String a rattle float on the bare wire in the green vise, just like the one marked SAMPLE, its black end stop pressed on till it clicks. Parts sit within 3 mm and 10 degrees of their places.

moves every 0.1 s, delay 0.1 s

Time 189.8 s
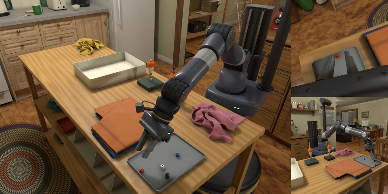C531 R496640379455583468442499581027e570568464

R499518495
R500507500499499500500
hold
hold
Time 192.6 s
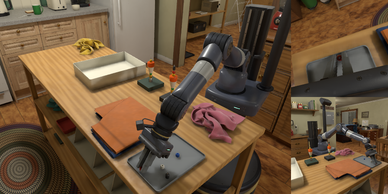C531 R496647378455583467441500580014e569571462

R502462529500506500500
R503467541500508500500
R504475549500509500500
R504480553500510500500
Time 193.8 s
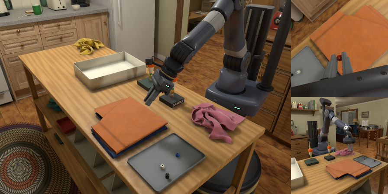C531 R500621441445583489481500598014e586532498

R504485555500513500500
R505485555501513500500
R505485555501513499500
R505485555500512499500
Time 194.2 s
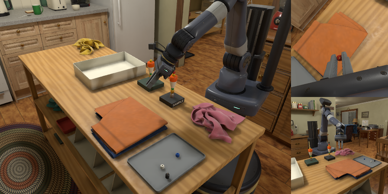C531 R502614465444583500500500600014e594526510

R505485554500512500500
R505485555501512500500
R505485554501512500500
R505486554501511500500
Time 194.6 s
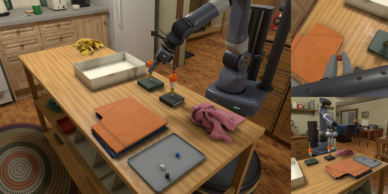C531 R504608489445583510518500598014e603523519

R505487554500511500500
R505490555500510500500
R505493555501510500500
R505498554501509500500
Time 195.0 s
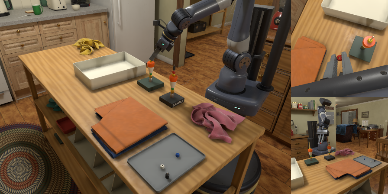C531 R506604513447583518532501595014e611522525

R505502551501508500500
R503504541
R502504530500502500500
R501502515
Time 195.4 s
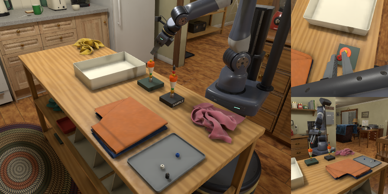C531 R507605531448583522539500592014e613522527

R501501505
hold
hold
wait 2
R499500499
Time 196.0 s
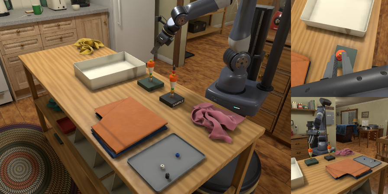C531 R507605532448583522540500592014e614522527

hold
hold
R500500500
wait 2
R499501500
R497501501
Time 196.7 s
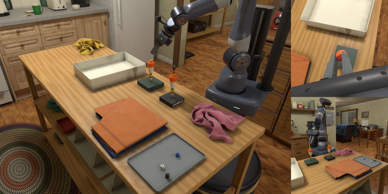C531 R507606532448583522540500592014e613522527

R495502502
R495502502
R495502502
R496502502
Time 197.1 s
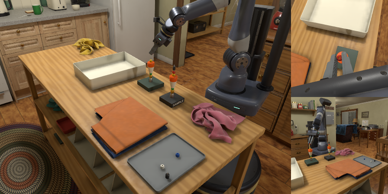C531 R505607532448583522540500592014e611522527

R498504501
R500505500
R500505500
R500505500
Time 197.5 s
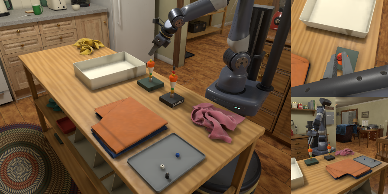C531 R504609533448583522540500592014e609522527

R500506500
R500506500
R501506500
R501505500
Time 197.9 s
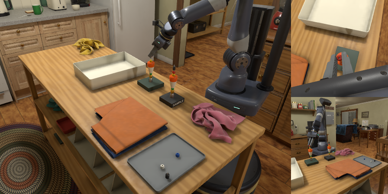C531 R504611533448583522540500592014e608522527

R500505500
R500505500
R500506500
R500505500
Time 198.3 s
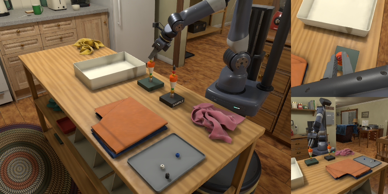C531 R504614533448583522540500592014e607522526

hold
hold
R500500500500500500510
hold
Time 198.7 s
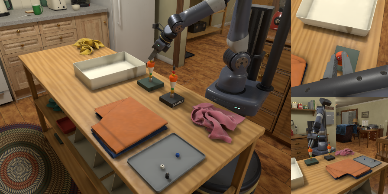C531 R504614533448583522540500592018e606522526

hold
hold
hold
R500489500
R500474499
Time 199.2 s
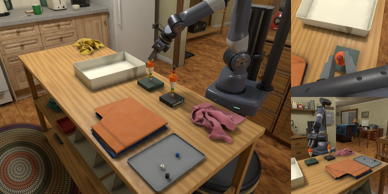C531 R504613533448583522540500592024e607522527

R501469485500498499500
R502476467500495499500
R502489454500493499500
R503500448499493498500
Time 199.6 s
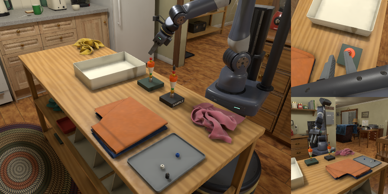C531 R505603520448583519534500594024e612522526

R503508446499492498500
R503511446499491498500
R503512446499491498500
R503512447499491498500
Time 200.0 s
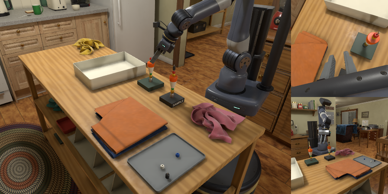C531 R507607497449585512522500598024e606522522

R503512446499490498500
R503512446499490498500
R503512447499490498500
R503513447499490498500
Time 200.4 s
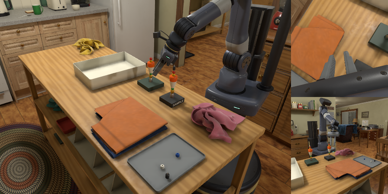C531 R508612473450587504508499600024e599524515

R503512446499489498500
R504512446499489498500
R504512447500489498500
R503512446500489498500
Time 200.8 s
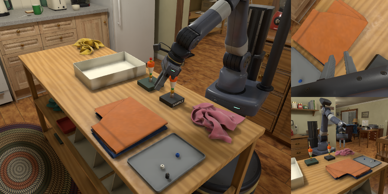C531 R510617449453588497492499600024e593528504

R503512447499490498500
R504511447499490498500
R504511448500489498500
R504512447500489498500
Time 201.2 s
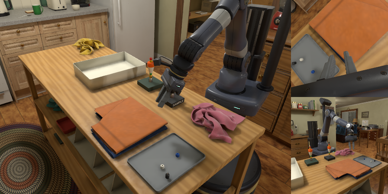C531 R512622426457590490476499597024e587535491

R503511447500490498500
R503511448500491498500
R504512448500491498500
R504512448500491498500
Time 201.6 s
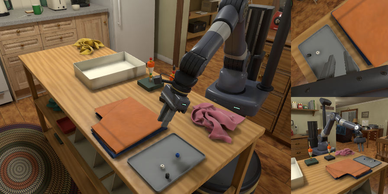C531 R514628402461591485463499593024e582546477

R504513449500491498500
R503515450500492499500
R503520453500493499500
R503525457500493499500
